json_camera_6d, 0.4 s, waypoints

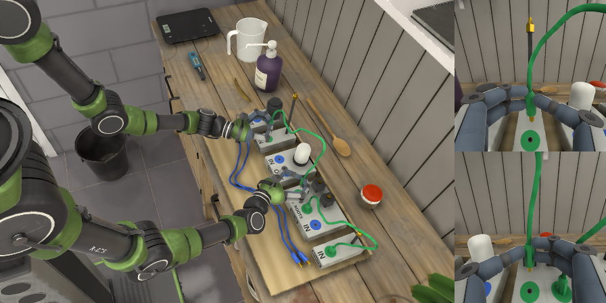R 243 89 1112, 94 -26 24, 35 72 -60, 9, tips 0 -15 129, 12 10 131, -12 11 131. L 157 -101 1247, 94 -26 24, 34 82 -47, 7, tips 0 12 129, 12 -12 131, -12 -12 131. Base. Camera 1099, 2 -58 -81
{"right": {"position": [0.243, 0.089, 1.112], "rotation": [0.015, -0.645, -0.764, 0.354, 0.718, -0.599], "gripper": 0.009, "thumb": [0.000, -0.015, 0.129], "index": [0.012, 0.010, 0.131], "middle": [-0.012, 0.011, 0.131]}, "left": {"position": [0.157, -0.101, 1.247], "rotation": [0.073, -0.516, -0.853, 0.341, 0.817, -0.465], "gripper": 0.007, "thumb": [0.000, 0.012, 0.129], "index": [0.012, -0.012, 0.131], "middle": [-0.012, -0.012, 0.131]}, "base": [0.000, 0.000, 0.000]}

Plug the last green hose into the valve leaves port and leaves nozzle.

{"right": {"position": [0.243, 0.099, 1.126], "rotation": [0.016, -0.645, -0.764, 0.355, 0.718, -0.599], "gripper": 0.000, "thumb": [0.000, -0.010, 0.126], "index": [0.012, 0.006, 0.129], "middle": [-0.012, 0.007, 0.129]}, "left": {"position": [0.156, -0.090, 1.261], "rotation": [0.073, -0.516, -0.853, 0.341, 0.817, -0.465], "gripper": 0.000, "thumb": [0.000, 0.009, 0.128], "index": [0.012, -0.009, 0.129], "middle": [-0.012, -0.008, 0.129]}, "base": [0.000, 0.000, 0.000]}
